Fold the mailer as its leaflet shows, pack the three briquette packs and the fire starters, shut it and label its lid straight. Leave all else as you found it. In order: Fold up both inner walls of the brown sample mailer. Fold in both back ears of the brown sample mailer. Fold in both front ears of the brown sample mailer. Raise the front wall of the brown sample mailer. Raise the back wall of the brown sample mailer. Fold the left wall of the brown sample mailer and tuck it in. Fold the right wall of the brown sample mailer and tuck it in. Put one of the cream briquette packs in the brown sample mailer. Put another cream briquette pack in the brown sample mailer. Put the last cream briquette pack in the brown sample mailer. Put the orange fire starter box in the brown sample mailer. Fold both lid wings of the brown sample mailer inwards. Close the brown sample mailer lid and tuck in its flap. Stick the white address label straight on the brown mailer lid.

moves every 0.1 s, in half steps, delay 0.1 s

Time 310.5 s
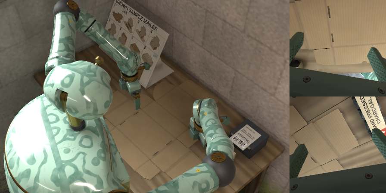C549 R537789437500600499541499409110e537712369 L471786499501600500541500409110e418683512

hold
B500502502
B498508508
L498500501 B496516516
B494524524
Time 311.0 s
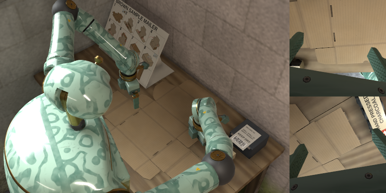C549 R535789440499600499542500409110e536712371 L469786501500600500542500409110e416683513

R495498503 B493530531
B491535537
B490539541
B489542544
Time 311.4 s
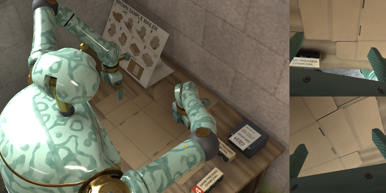C549 R520789460499600499550500414110e529712389 L448786514500600500551500414110e397683521

B489543545
B489542543
B490540540
B491535536
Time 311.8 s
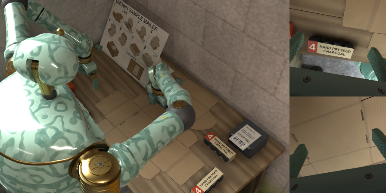C549 R497789484500600499561499421110e515712414 L419786529501600500561500421110e367683528

B492529531
B494523524
B497516516
hold
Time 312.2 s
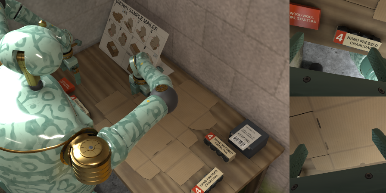C549 R480789498500600499567499426110e503712431 L399786536501600500567499426110e345683531

hold
hold
hold
hold
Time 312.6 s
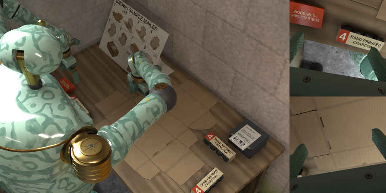C549 R480789499500600499568499426110e501712434 L398786536500600500568500427110e343683532

hold
hold
hold
hold
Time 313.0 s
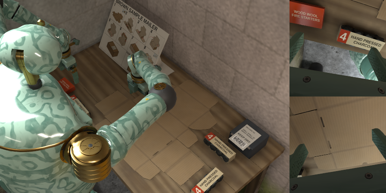C549 R480789499500600499568499426110e501712434 L398786537500600500568500427110e343683532

hold
E493499
E471494
E438488
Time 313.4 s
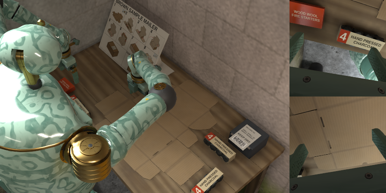C549 R479789499500600499568499426110e501712434 L398786537500600500568500427110e343683532

E405481
E387478
E387478
E408482
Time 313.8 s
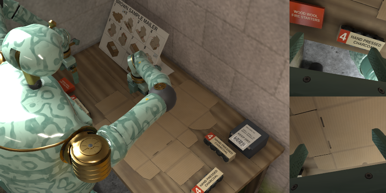C549 R479789499500600499568499426110e501712434 L398786537500600500568500427110e343683532

E442488
hold
hold
hold
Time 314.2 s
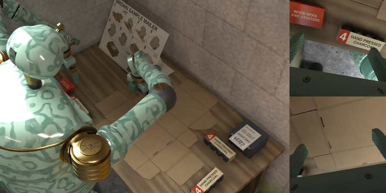C549 R479789499500600499568499426110e501712434 L398786537500600500568500427110e343683532

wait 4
R497500500501502501500
R492500500500506506500
R484500499501512511500e504502496
R475502501504518517500e508502491
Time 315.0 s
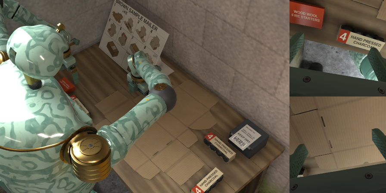C549 R479789499498600499566501425110e501712433 L398786537500600500568500427110e343683532

R468500503505526524500e511504491
R458498505506532529500e512506490
R451494507503540535500e514508488
R448488510501548541500e515510487
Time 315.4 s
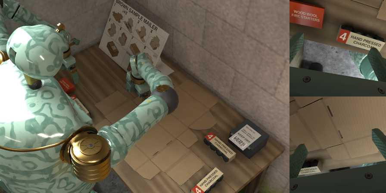C549 R472789500483598504551512415110e503713432 L398786537500600500568500427110e343683532

R444478514499554548500e517512481
R443468518497562554500e520512478
R446460524493570561500e523514475
R453450531488576567500e524516473
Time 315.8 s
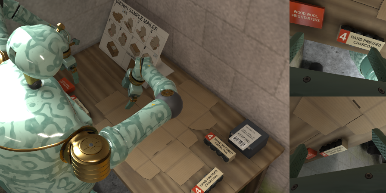C549 R461785503456588515509521403110e506715428 L398786537501600500568500427110e343683532

R465440538481580572500e523516472
R481432542474584579500e523518469
R498426547469590588500e524520465
R521426549462592592500e525520463
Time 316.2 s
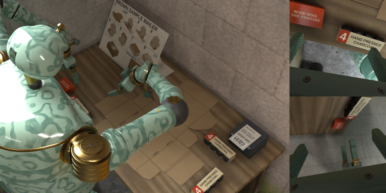C549 R453774510432563538449496414110e511717423 L398786537500600500568500427110e343683532

R543430550457592598500e524520462
R567440548452594603500e524520459
R590454541450594609500e522520458
R609472529449594613500
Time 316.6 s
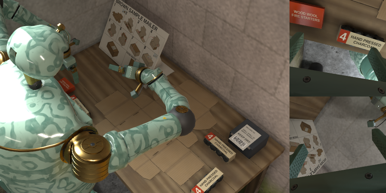C549 R461760521436534569433432470110e516721416 L398786537500600500568500427110e343683532

R622494514446592616500
R629516498449592616500
R634536481450592614500
R631552460450592609500
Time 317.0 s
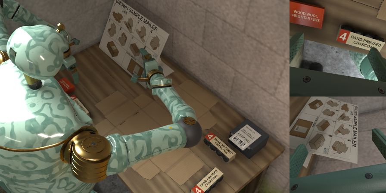C549 R485758524469526591506404529110e520724407 L398786537501600500568500427110e343683532

R624564437452592600500e519508447
R613572414455590591500e519506444
R600574393454588583500e518504441
R582570377452584573500e516500441
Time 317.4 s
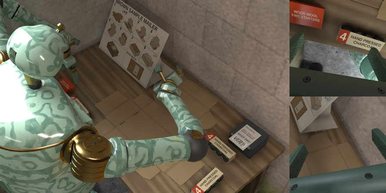C549 R510771513503548588584451524110e524726396 L398786537501600500568500427110e343683532

R562564367452578565500e513498441
R543554363453570555500e511496443
R529542361454562547500e510494444
R515532365455554540500e507494447
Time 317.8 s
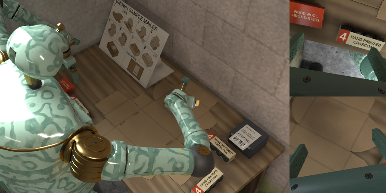C549 R524784486516578560598497479110e527726383 L398786537501600500568500427110e343683532

R504520374459548533500e505492453
R496510383463540529500e504492457
R492502393464534524500e502494459
R488498406468528520500e501492466
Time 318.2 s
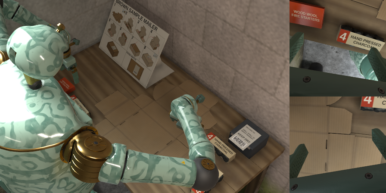C549 R526789460509595530583509445110e528725372 L398786537501600500568500427110e343683532

R488496418472522515500e501492472
R491494432478518512500e500494476
R493492445481514509500e499498480
R494492459485510508500
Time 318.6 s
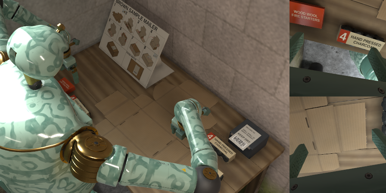C549 R524788442501599510571506430110e528724365 L398786537500600500568500427110e342684532

R496494472490506505500
R499498486494502503500
R498498496
hold
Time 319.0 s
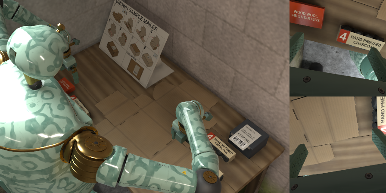C549 R523787436498600503567504426110e528723363 L398786536500600500568500427110e343683532

hold
R500500500
hold
L497498503500498500500
L492498506500496500500
